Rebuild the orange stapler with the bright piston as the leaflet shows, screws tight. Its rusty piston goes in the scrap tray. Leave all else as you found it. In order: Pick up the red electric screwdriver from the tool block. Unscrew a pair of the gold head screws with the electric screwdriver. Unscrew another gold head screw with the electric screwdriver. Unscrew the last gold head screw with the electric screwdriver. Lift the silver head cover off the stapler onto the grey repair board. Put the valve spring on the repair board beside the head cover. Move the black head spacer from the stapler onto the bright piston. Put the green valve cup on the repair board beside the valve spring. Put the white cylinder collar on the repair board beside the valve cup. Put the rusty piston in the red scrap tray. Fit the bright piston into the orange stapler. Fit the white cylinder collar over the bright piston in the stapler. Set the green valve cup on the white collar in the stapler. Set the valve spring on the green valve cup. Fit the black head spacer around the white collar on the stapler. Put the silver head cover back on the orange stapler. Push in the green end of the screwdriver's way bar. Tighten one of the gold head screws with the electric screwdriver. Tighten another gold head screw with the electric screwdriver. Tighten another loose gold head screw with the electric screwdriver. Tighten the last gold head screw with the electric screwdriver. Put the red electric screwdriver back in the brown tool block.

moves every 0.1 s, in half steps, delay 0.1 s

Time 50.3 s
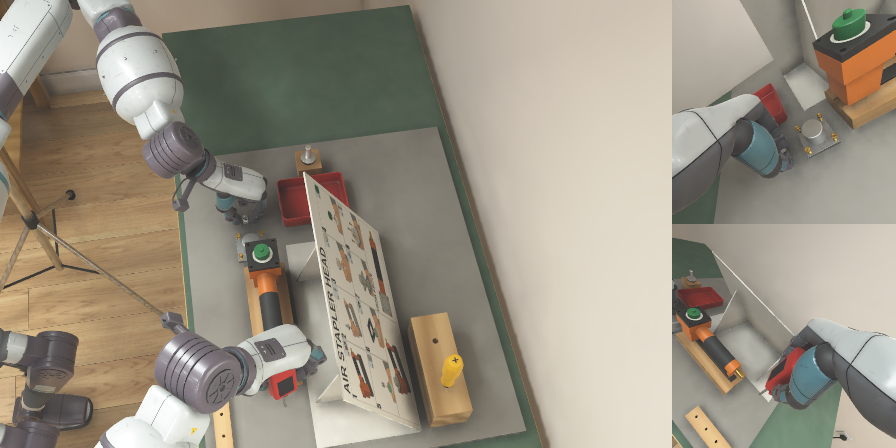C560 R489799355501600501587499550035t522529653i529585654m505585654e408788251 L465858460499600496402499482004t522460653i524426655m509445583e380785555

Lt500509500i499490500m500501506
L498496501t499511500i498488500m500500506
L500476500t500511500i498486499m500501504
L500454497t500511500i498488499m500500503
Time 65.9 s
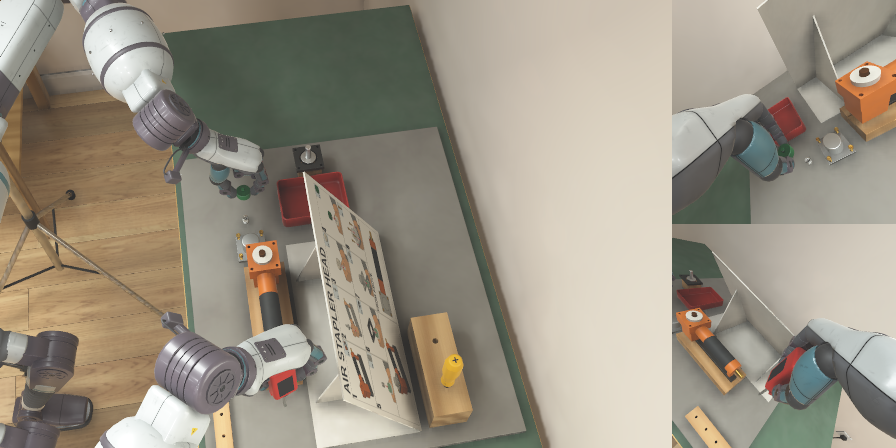C560 R489799355501600501587499550035t522529653i530584654m506585654e408788250 L464842467501600498402501482012t522464653i523419654m509444579e374783557

L493574523
L496562508
L498544501
L500524500
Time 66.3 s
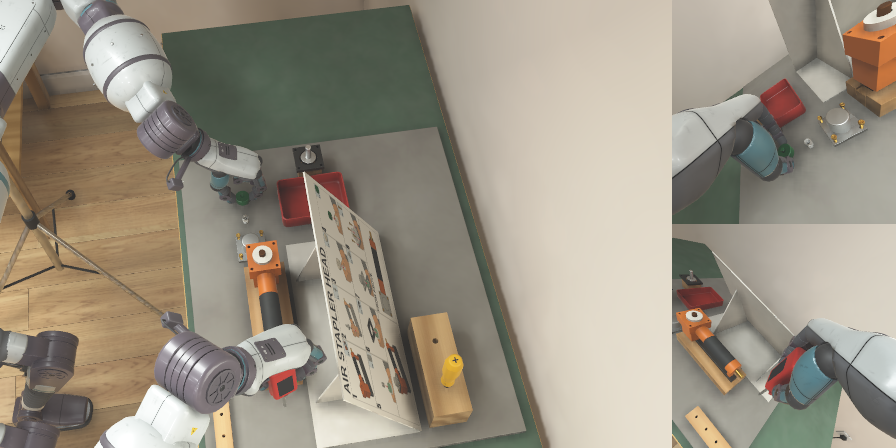C560 R489799355501600501587499550035t522529653i530584654m506585654e408788250 L462857471501600499402501482012t522464653i523419654m509444579e368790560

hold
hold
hold
Lt501494499i501506499
L500502500t500498500i500502500
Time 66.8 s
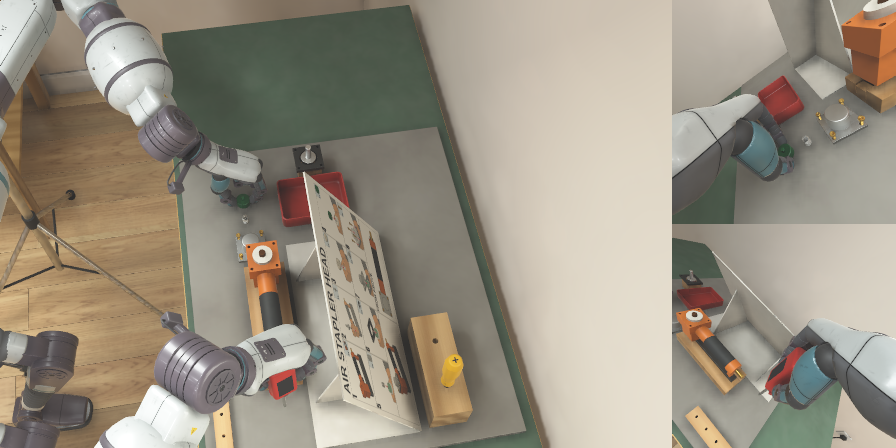C560 R489799355501600501587499550035t522529653i530584654m506585654e408788251 L462859471502600499402501482012t522464653i523419654m509444579e368791560

Lt500501500i500499500
hold
Lt500501500
Lt500502500i500500499
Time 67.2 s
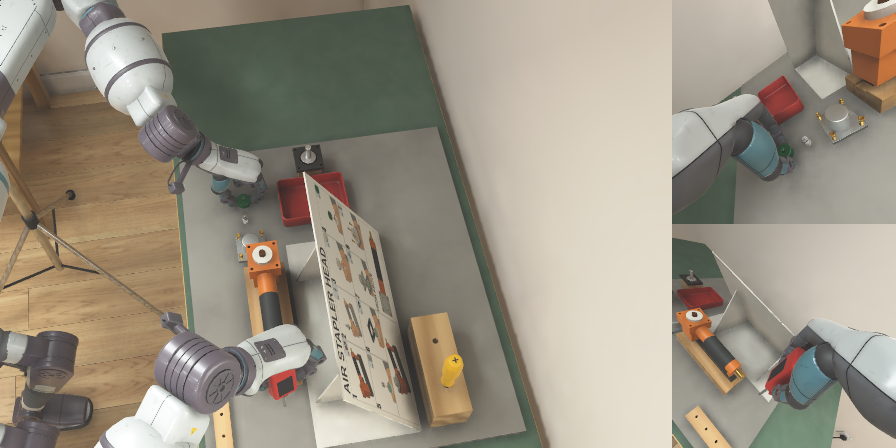C560 R489799355501600501587499550035t522529653i530584654m506585654e408788251 L462859471502600499402501482013t522464653i523417655m509444579e368790560

Lt500504500i499497500
L500500500t500508500i499495500m500501504
L499486498t500510500i499494500m500500507
L498468501t500509500i500497500m500500507
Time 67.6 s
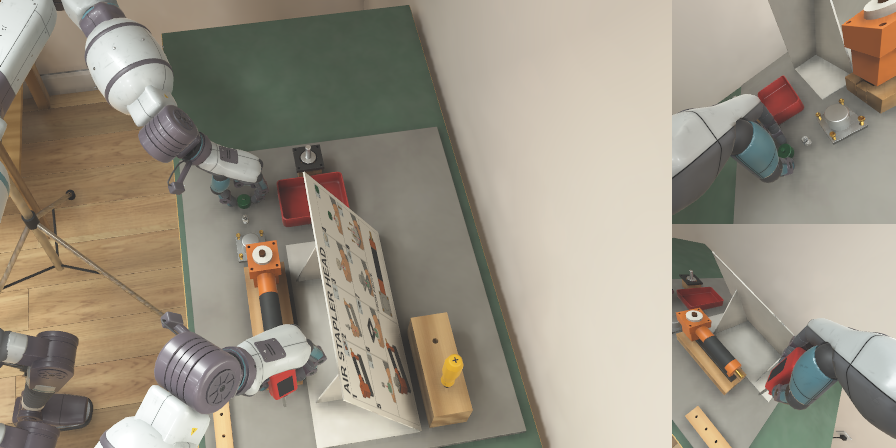C560 R489799355501600501587499550035t522529653i530584654m506585654e408788250 L462859471501600499402501482019t522469653i522413654m509445581e368790560

L498454501t500502500m499500508
L500448500t500499500i500501500m499501506e496494501
L502456499t500497500m500500503e500498500
L500470500m500500502e498498501
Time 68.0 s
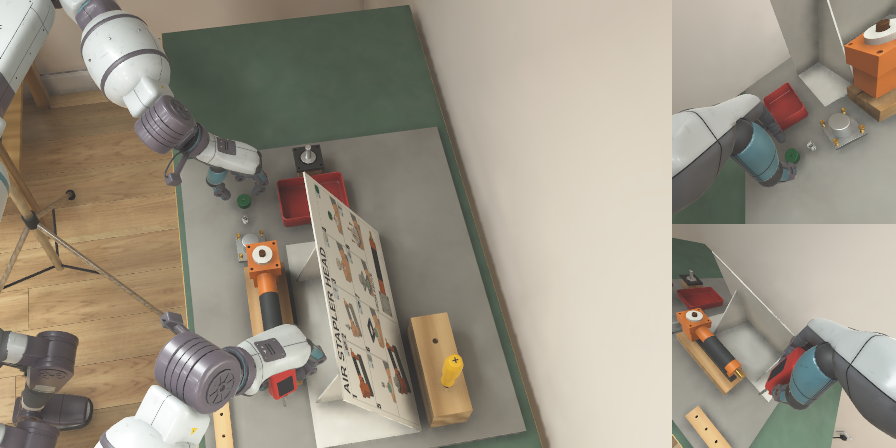C560 R489799355501600501587499550035t522529653i530584654m506585654e408788251 L462849471502600499402502482024t522473653i522411654m508446590e367789560

L500484500m500500502
hold
Lm500500502
Lm500500501
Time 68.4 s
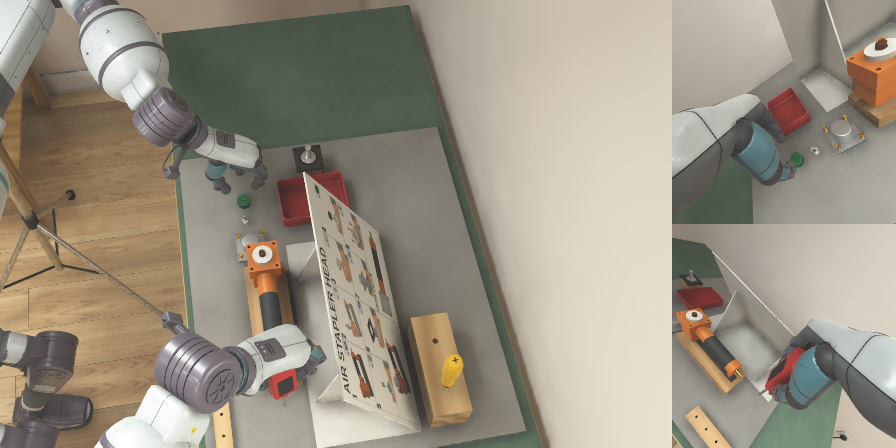C560 R489799355501600501587499550035t522529653i530584654m506585654e408788250 L462846471502600499402501482023t522472653i522412654m508446593e367789560

hold
Lt499505502i499494502
Lt499517503i499482503
Lt500528501i499468500
Lt500533498i500468497
Lt501526496i501478495
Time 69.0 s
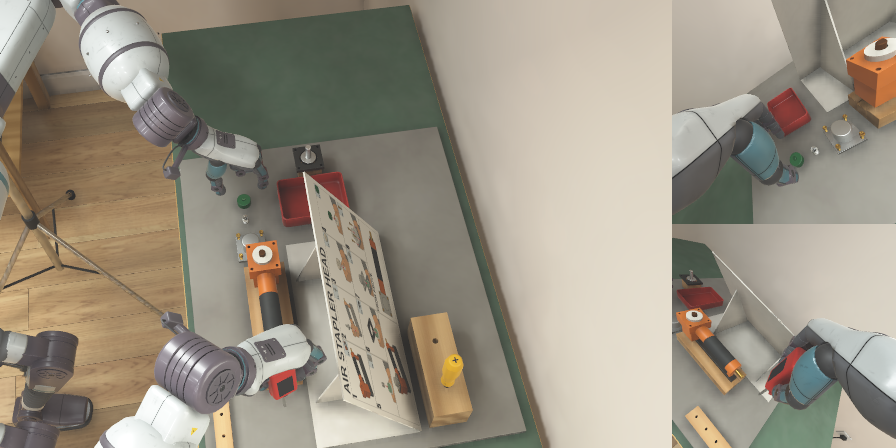C560 R489799355501600501587499550035t522529653i530584654m506585654e408788250 L462846471502600499402501482058t521493655i521385656m508446593e367789560

hold
Li500496499
hold
Lt500498501i500501500
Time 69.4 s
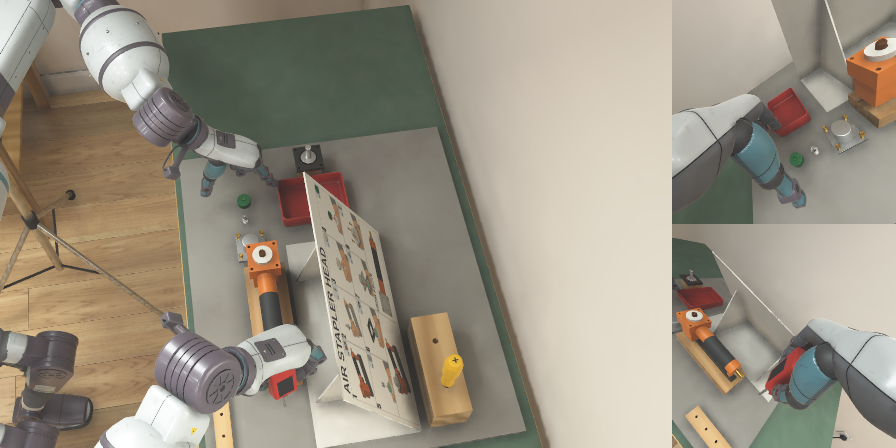C560 R489799355501600501587499550035t522529653i530584654m506585654e408788250 L462846471502600499402501482084t522513652i522373654m508446593e367789560

L503492490t500491502i500507502
L506480475t500487501i500510501
L512464456t500486501i500510501
L517452440500500497500t500489500i500510500
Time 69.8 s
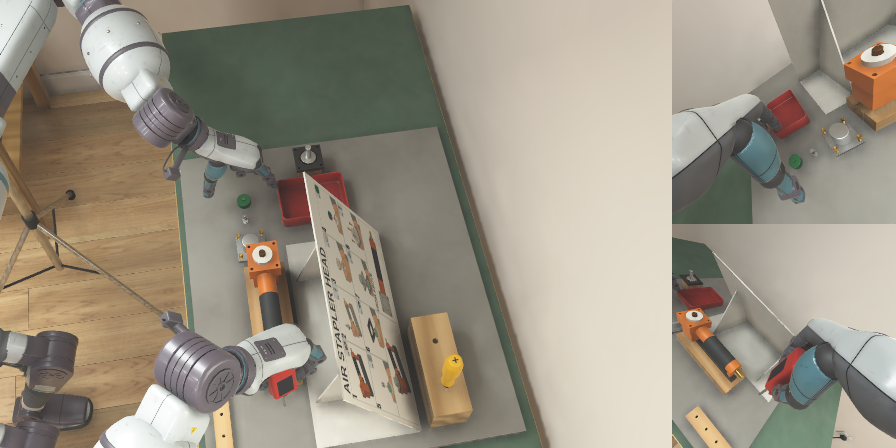C560 R489799355501600501587499550035t522529653i530584654m506585654e408788251 L463843468501600499402501482069t522503654i522381655m508446593e372784558

L520444427t500490500i500509500
L522442423t500491499i500510499
L523446417500500497500t500491495i500510494
L523454415t501490488i501511489e572436440
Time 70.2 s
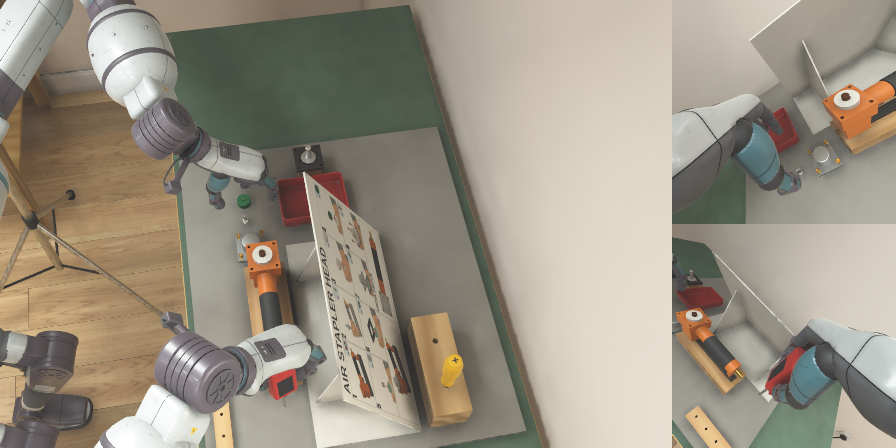C560 R489799355501600501587499550035t522529653i530584654m506585654e408788251 L468831452503600499402503482050t522490653i522394654m508446593e388769548

L524464412500500497500t502490484i502510485e573442434
Rt504537487 L525472411t501494489i501504492e572448430
L523480417t501495491i501503492e565458433
L517488430500500497500t501497496i501502496e554468442
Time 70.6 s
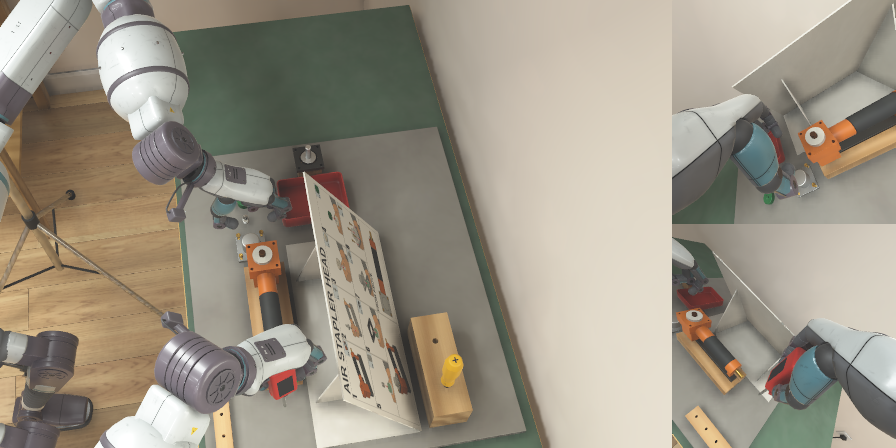C560 R489799355501600501587499550035t522529653i530584654m506585654e408788251 L473824436505600499402504482033t524479638i524406640m508446593e400760537

L513500450t500498497i501503496
L508514471t501499499
L504516489t500500499
hold
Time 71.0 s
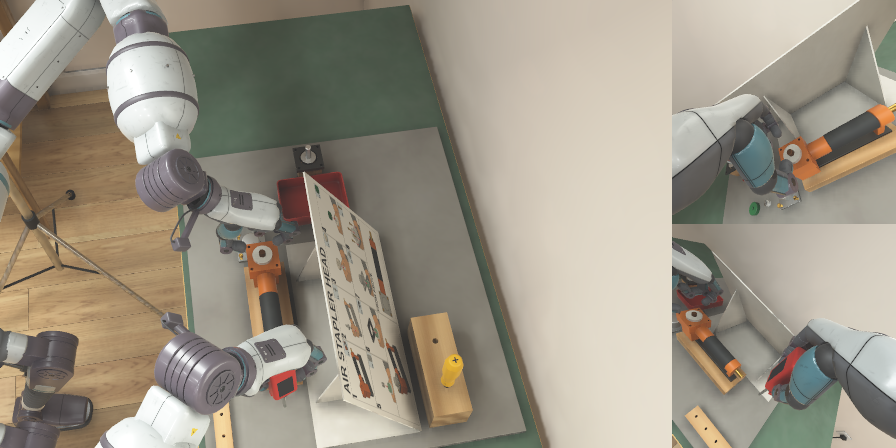C560 R489799354501600501587499550035t522529653i530585655m506585654e408788251 L476824425506600500402505481028t524475634i525408635m508446593e409755527

L498502501
hold
hold
L500510500
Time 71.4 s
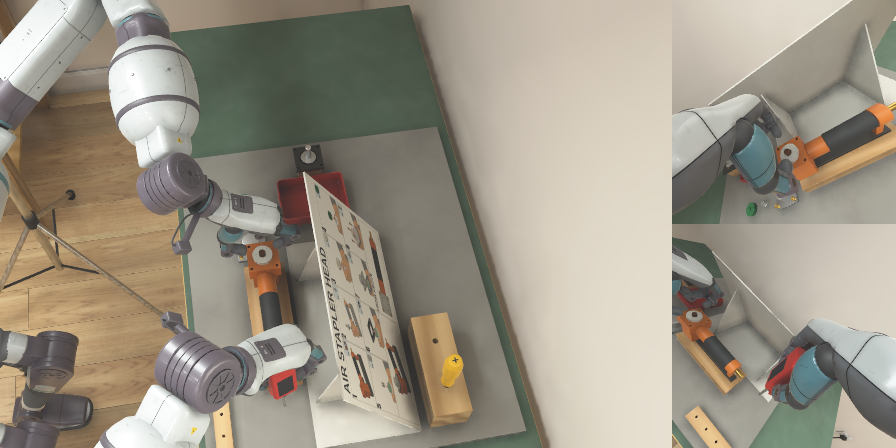C560 R489799355501600501587499550035t522529653i530585655m506585654e408788251 L476825424506600500402506482028t524475633i525409635m508446593e409756527

L500526500
L501536502500502500500
L501534502
L500522500
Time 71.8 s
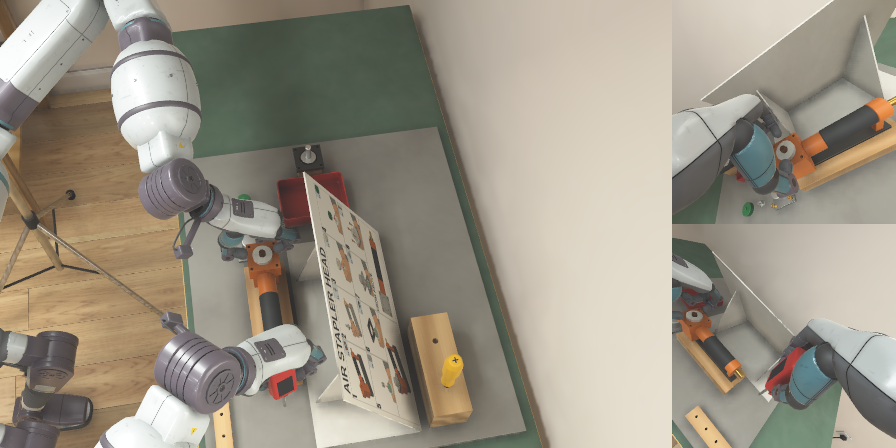C560 R489799355501600501587499550035t522529653i530585655m506585654e408788251 L476831424506600500402505482028t524475633i525409635m508446593e411758527

L499510498
Lt500500501
hold
hold
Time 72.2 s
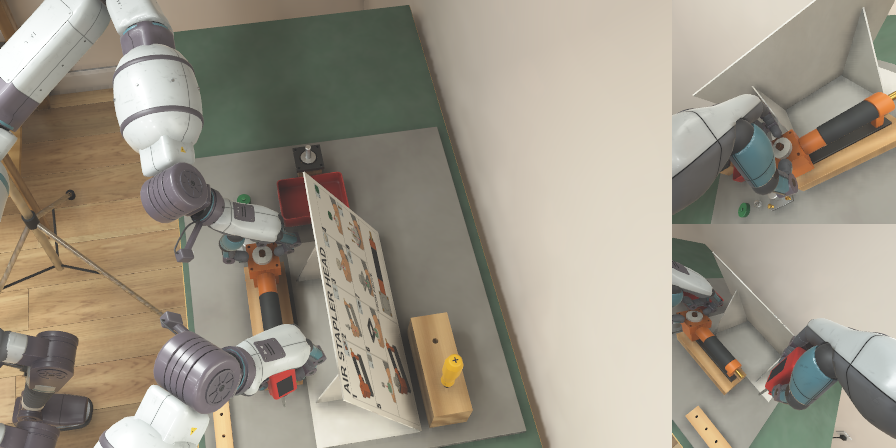C560 R489799355501600501587499550035t522529653i530585655m506585654e408788251 L476833424506600499402505482027t523475632i525409635m508446593e411758527

Lt500497501i500504500
Lt501496501i501505500
Lt501496501i501505500
Lt501496500i501505500
Li500499500
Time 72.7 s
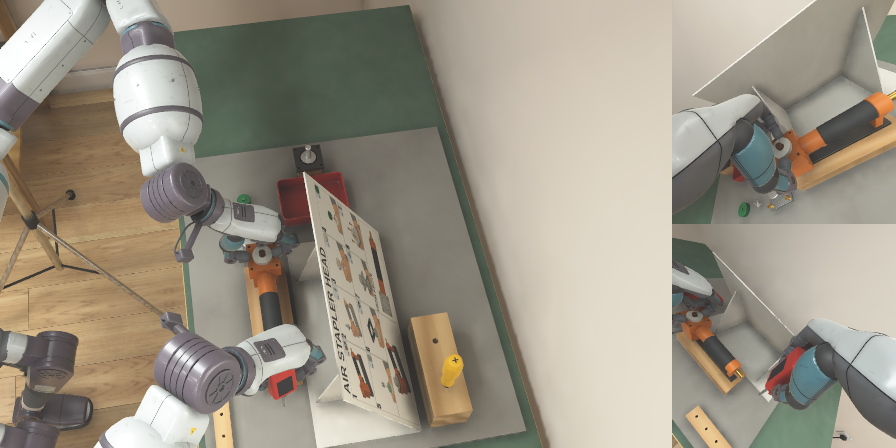C560 R489799355501600501587499550035t522529653i530585655m506585654e408788251 L476832424506600499402505482021t524471633i525414635m508446593e411758527

hold
Lt500497501
Lt500497501
Lt500497501
Lt500497500
hold
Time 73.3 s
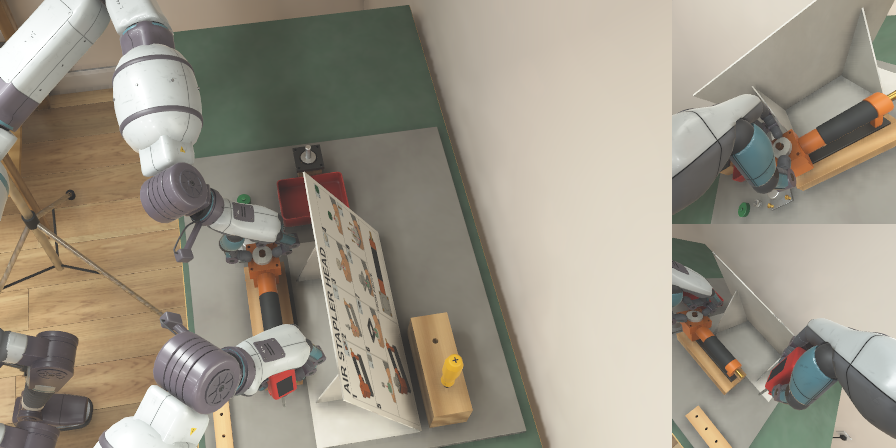C560 R488799355501600501587499550035t522529653i530585655m506585654e408788250 L476832424506600499402505482018t524467633i525412635m508446593e411758527

hold
Lt500500501
Lt500499500i500504499m500500499
Lt501495498i501508497m500501496
Lt501492497i501511496
L501498502m500500496
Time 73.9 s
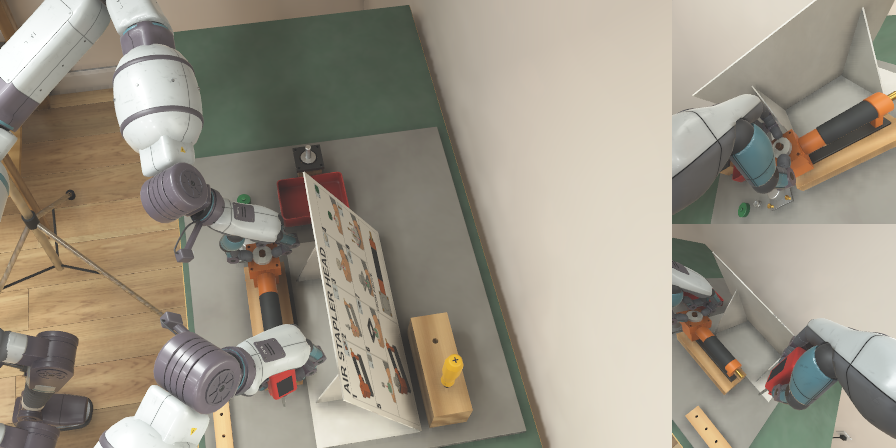C560 R489799355501600501587499550035t522529653i530585655m506585654e408788251 L476833424506600499402505482016t524466632i525414634m508446591e411758527

L498488501t501490498i501509498m500500496
L498474501t501490497m500500496e494496505
L500460500t501489496m500500496e492492503
L498456504t501489496i501510497m500500496
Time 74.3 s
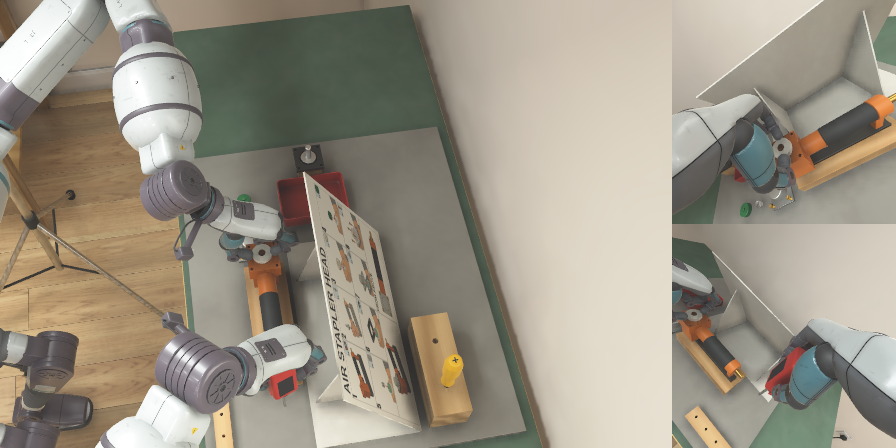C560 R489799355501600501587499550035t522529653i530585655m506585654e408788251 L476829424506600499402505482015t524466633i525415635m509446585e410757527

L496460511
L493472530i502511496m500500496
L488488554
L481504577e443538564
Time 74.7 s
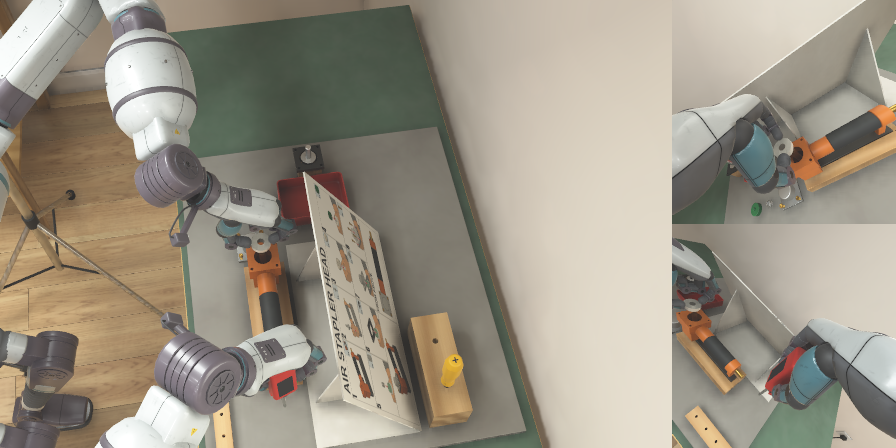C560 R489799354501600501587499550035t522529653i530585655m506585654e408788250 L475822429506600500402506482014t524465633i525415635m509446581e403757533

L476520594m500498499e430556576
L475536599e422566576
L475548597e419570572
L476554594e420572560
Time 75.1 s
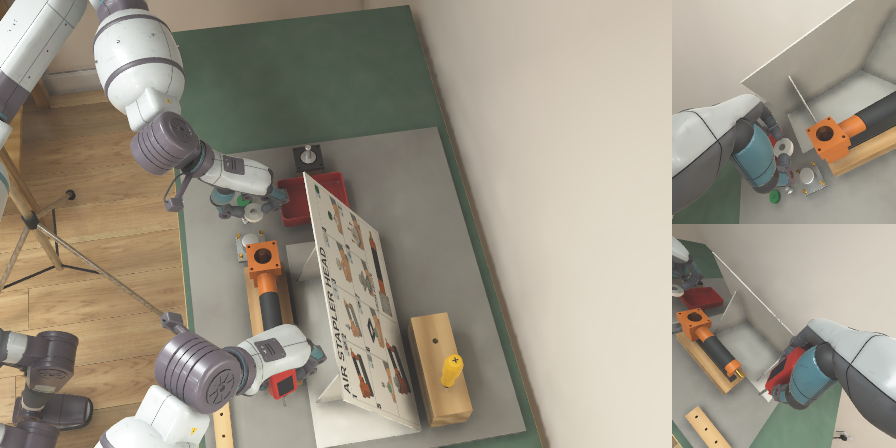C560 R489799355501600501587499550035t522529653i530585655m506585654e408788251 L470827448506600499402506483015t524465633i526415635m509444579e387770549

L477556593e415574557
L477558593501500502500e413576551
L474558592e409584546
L476556591
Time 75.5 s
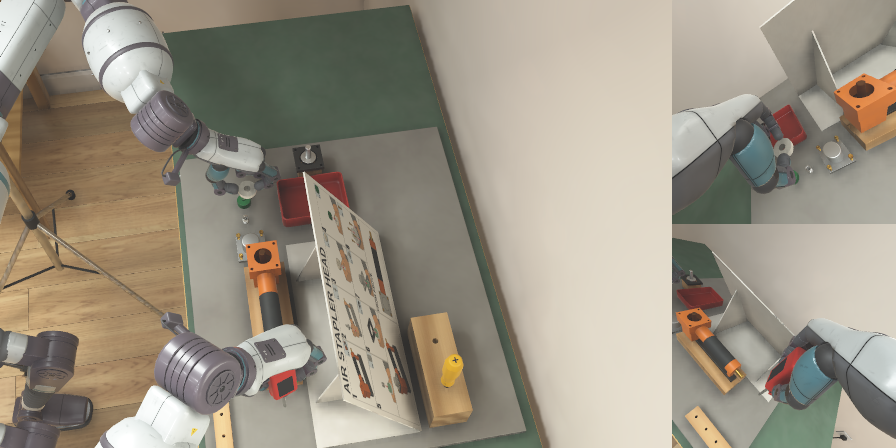C560 R489799355501600501587499550035t522529653i530585655m506585654e408788250 L466838466505600499402505483015t524465633i526415635m509444579e373783558

L477554585
L482558566
L490566543
L496566521
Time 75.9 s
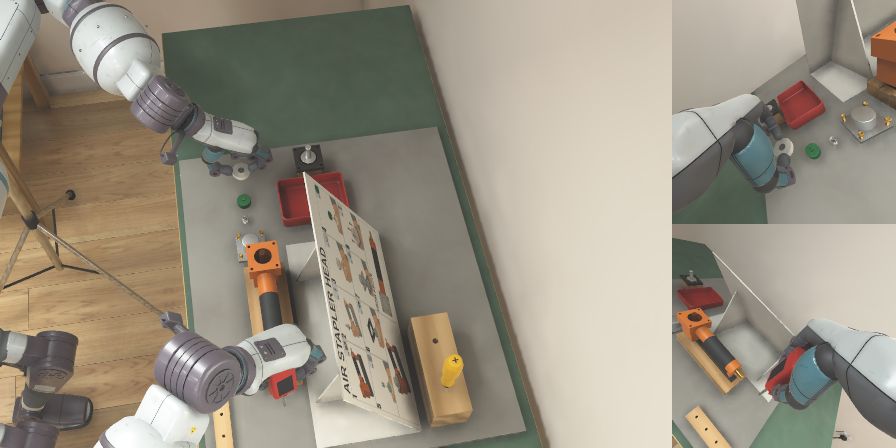C560 R488799355501600501587499550035t522529653i530585655m506585654e408788250 L461851483505600499402505483015t524465633i526415635m509444579e354798564

L498554507
L498534501
hold
hold
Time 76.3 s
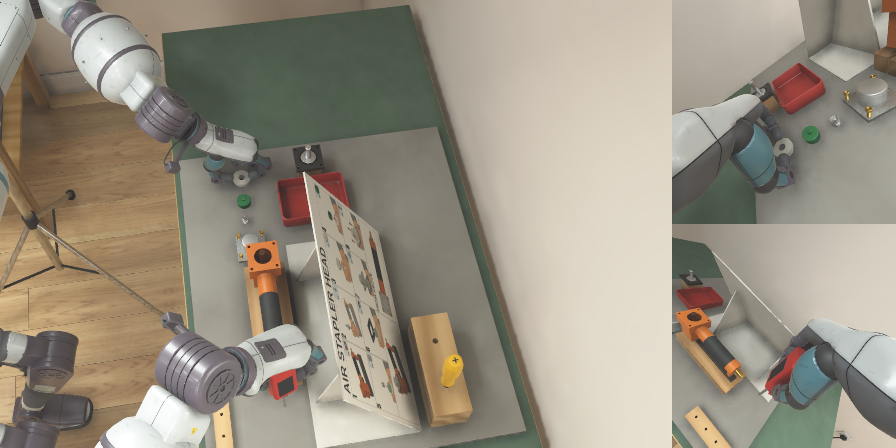C560 R489799355501600501587499550035t522529653i530585655m506585654e408788250 L460862486505600500402505482015t524466633i526416635m509444579e351801565

hold
Li501509497
L500504500t501495498i501504499
Lt500501500i501500500
L500506500i500499500
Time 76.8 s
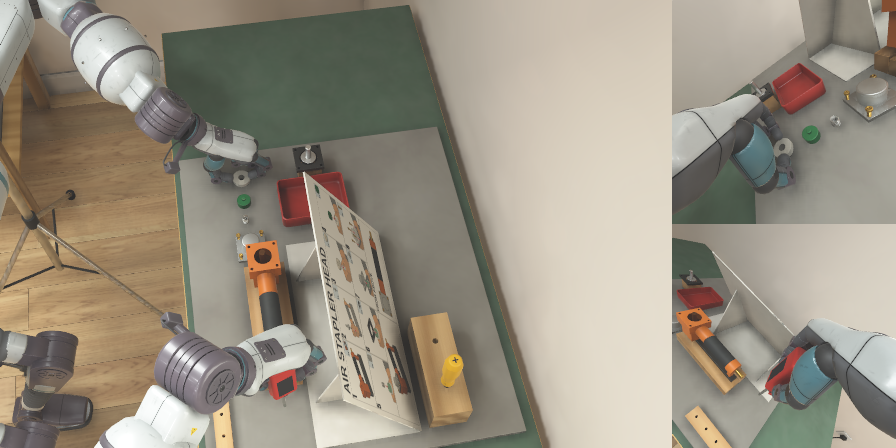C560 R489799355501600501587499550035t522529653i530585655m506585654e408788250 L460862486506600500402506482016t524466633i526416635m509444579e351801565

Lt500501500
Lt500501500i499498500
Lt500502500
Lt500507501i499494500m500500501
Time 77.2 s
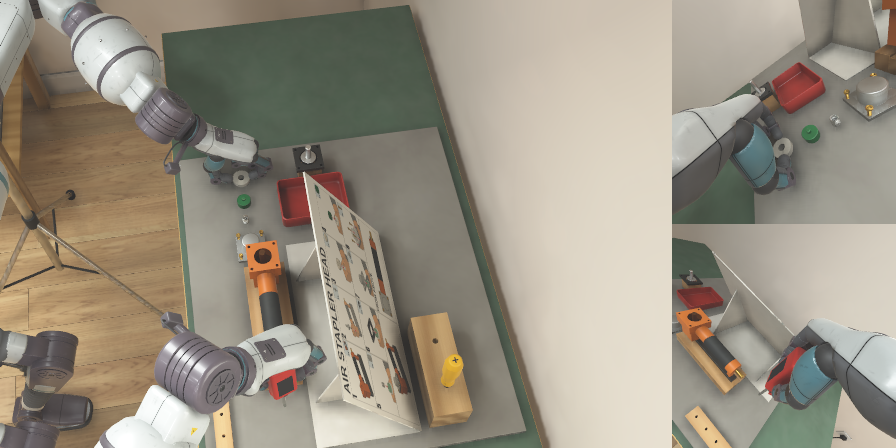C560 R489799355501600501587499550035t522529653i530585655m506585654e408788250 L460863486505600500402505482018t524467633i526414635m509444579e351801565

L500496500t500509502i499493500m500501507
L500482500t500505500i499496501m500500507
Rt503537488m501485494 L500466500i500500501m500500507
L500462500i500501500m500500507
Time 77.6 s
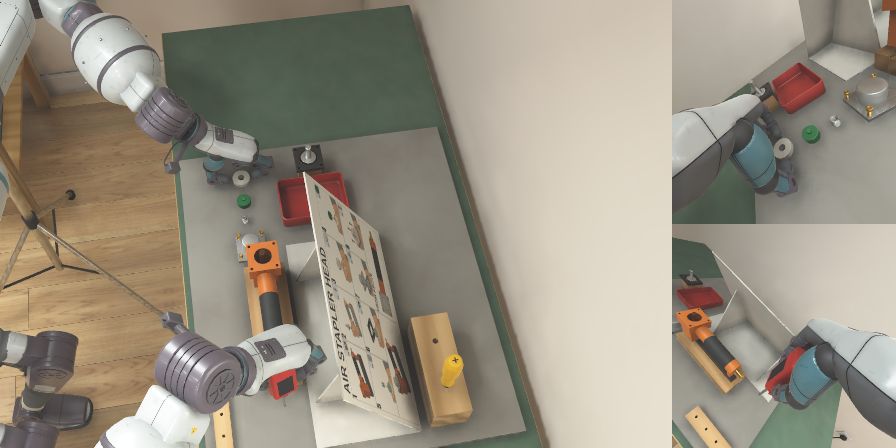C560 R489799355501600501587499550035t522529653i530585655m506585654e408788250 L460860486505600500402505482029t524475634i524408635m509445585e351801565

L500468500m500501506
L500482500
Lm500500502
Lm500500501
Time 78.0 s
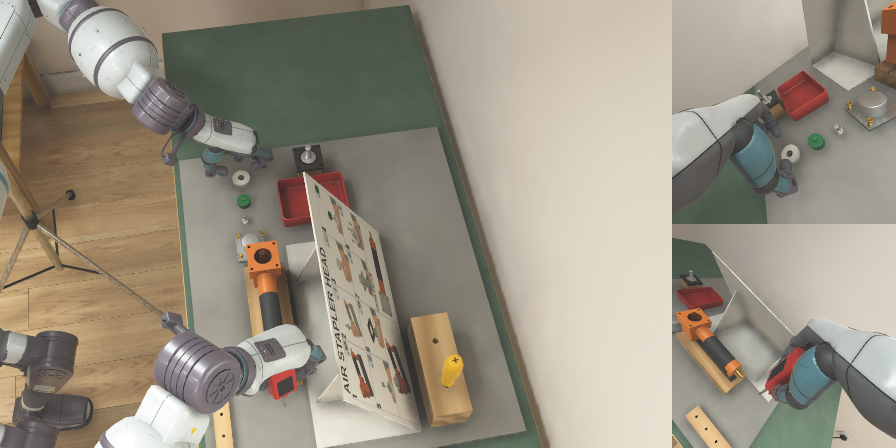C560 R489799355501600501587499550035t522529653i530584654m506585654e408788250 L460855486505600500402505482028t524475634i525409635m508446592e351800565

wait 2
Lt501502504i499496506
Lt500512514i497484516
Lt500526519i497471518
Lt498533513i499473511
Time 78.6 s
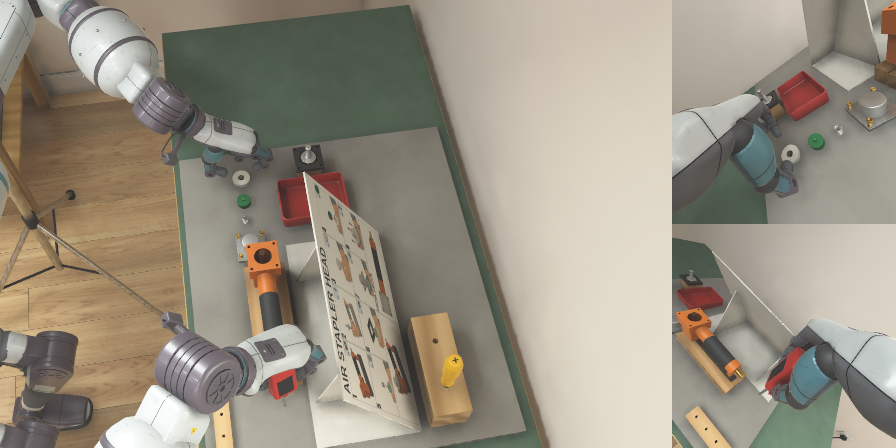C560 R489799355501600501587499550035t522529653i530584654m506585654e408788250 L460855486505600500402505482041t524483644i522396648m508446593e351800565

Lt499524504i500481501
Lt498512499
Lt498505499
hold
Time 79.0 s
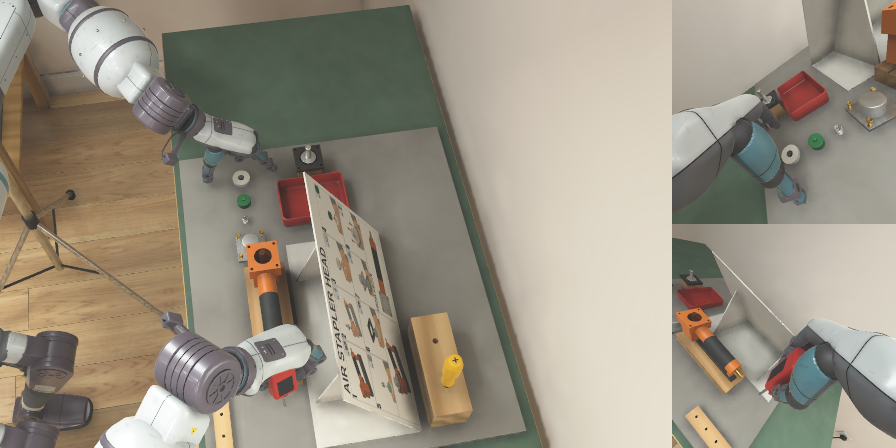C560 R489799355501600501587499550035t522529653i530584654m506585654e408788250 L460855486505600500402505482082t523511652i521372653m508446593e351800565

Lt499499501
L503490488t500491501i500503501
L507476470t500488502i500506502
L513458448t500487501i500509502
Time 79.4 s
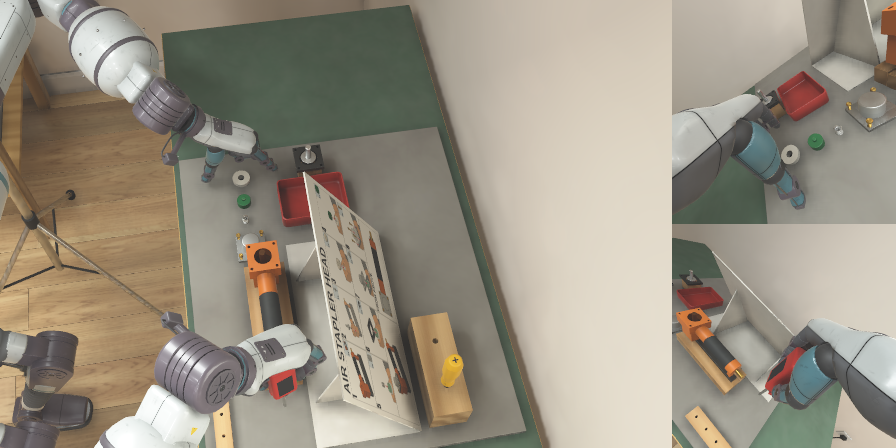C560 R489799355501600501587499550035t522529653i530584654m506585654e408788250 L461853484505600500402505482080t521509652i521373653m508446593e355798564

L518444428500500503500i500510501
L521436419i500510500e590430470
L522434416i500509499e589428462
L522432413t500500498i500509500e587424456
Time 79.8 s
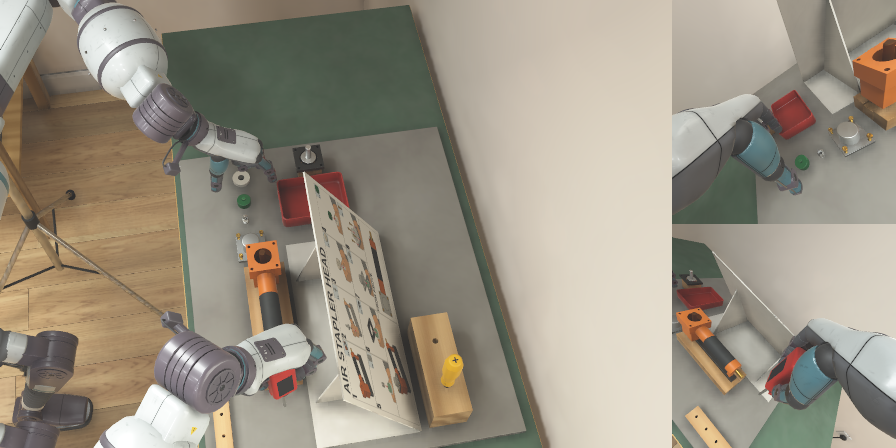C560 R489800355501600501587499550035t522529653i530584654m506585654e408788251 L465842469504600500402504482061t521497654i521386655m508446593e372784558

L522430413498500501500t500496499i500510500
L520434414t500492500i500511500
L523434415500500503500t500490500i500511500
L522442410t500489500i500510500
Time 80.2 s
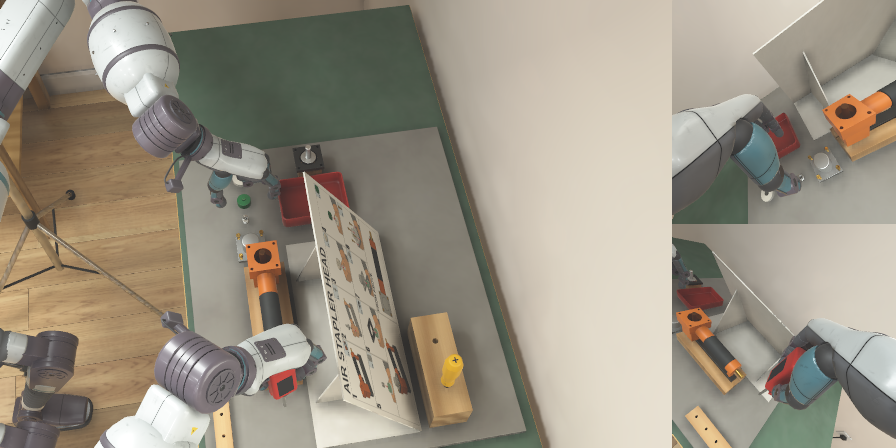C560 R489799355501600501587499550035t522529653i530584654m506585654e408788251 L469827451503600499402503482049t521492653i521399655m508446593e389766546

L523452405t500489500i500510500e573436427
L523470407498500501500t500490500i501511500e571454428
L522488416t500490500i501511500
L517506440t500490500i501506500
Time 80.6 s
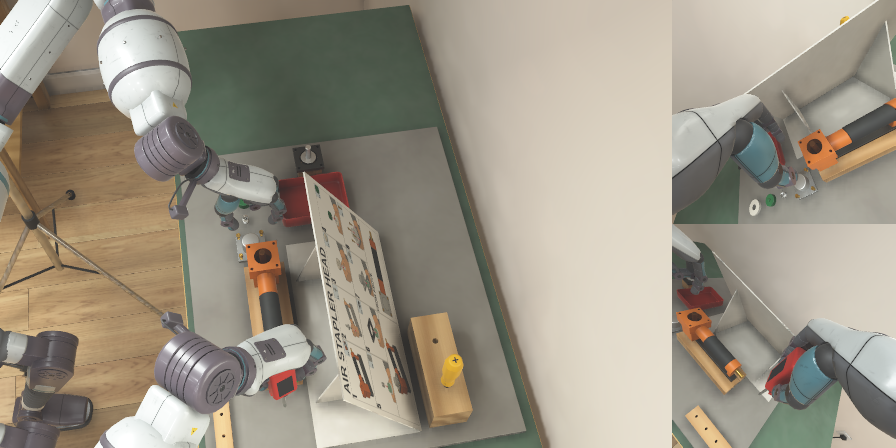C560 R489799354501600501587499550035t522529653i530584654m506585654e408788251 L475818431501600499402501482030t521479653i522412655m509446593e404754531

L509522466t500490500i501505500
L504522485t500490500
Lt501497499i501507499m500500499
Lt500500499i500501500m500500501
